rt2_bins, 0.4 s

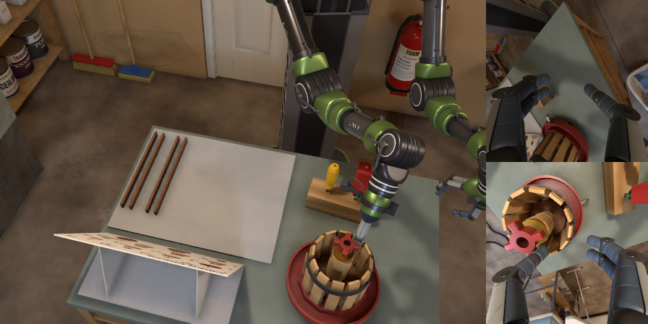R 728 -31 260, -1 1 -100, -84 55 2, 57, tips 0 -36 145, 12 38 146, -12 38 146. L 589 253 145, -37 -27 -89, 73 50 -46, 52, tips 0 35 146, 12 -34 146, -12 -34 147. Base. Camera 1263 -337 1233, -60 2 -80, 3 100 0

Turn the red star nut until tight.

0 146 102 127 127 128 138 134 128 127 128 128 128 128 128 128 128 128 128 128 128 128 128 150 128 128 128 128 128 128 128 128 128 128 128 128
